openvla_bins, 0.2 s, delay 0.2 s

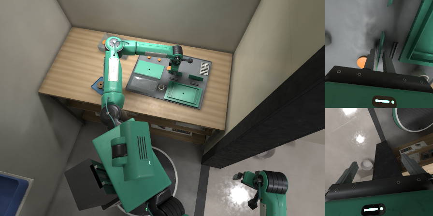R 376 333 855, 1 39 92, -90 -40 18, 110. L 92 -254 1382, 2 39 92, -28 89 -37, 20. Base. Camera 2014, -1 -39 -92

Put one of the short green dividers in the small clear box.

128 128 128 128 128 128 255 128 128 128 128 128 128 46 128 128 128
